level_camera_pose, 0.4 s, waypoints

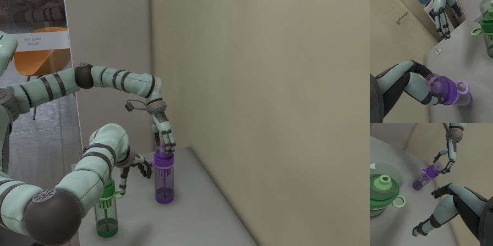R -133 599 881, 0 100 1, 54 -1 84, 81, tips 13 -10 103, 18 89 104, 4 90 105. L -66 596 1079, 1 100 0, -57 0 82, 47, tips 11 -9 104, 17 -69 105, 3 -69 105. Base. Camera 1606, 0 43 90, 100 -1 0
R467650470500600501554499584081t500500500i500500500m500500500 L483649520501600500443500582047t500500500i500500500m500500500 B500500500

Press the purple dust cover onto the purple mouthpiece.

R467650470500600500554500584081t500499500 L484649520500600500443500582052t500503500i500497500m500497500
